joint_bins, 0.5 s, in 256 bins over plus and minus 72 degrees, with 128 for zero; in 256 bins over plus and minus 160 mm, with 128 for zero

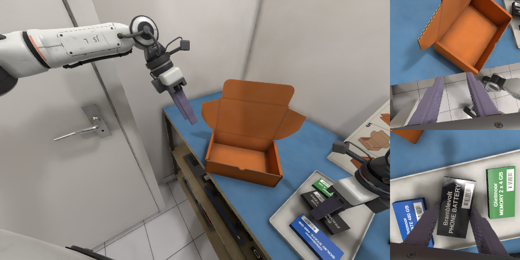R joints 111 62 -124 115 -87 72 20, 402 -304 879, 0 0 -100, 49 -87 0, 56. L joints 109 44 -100 88 -59 76 -3, 516 148 1044, 3 -42 -91, -69 -66 28, 44. Torso joints 357. Base. Camera 151 23 1333, 72 21 -67, 28 -96 0

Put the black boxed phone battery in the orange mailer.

134 118 141 126 141 139 88 104 128 128 128 128 128 128 128 87 128 128 128 128
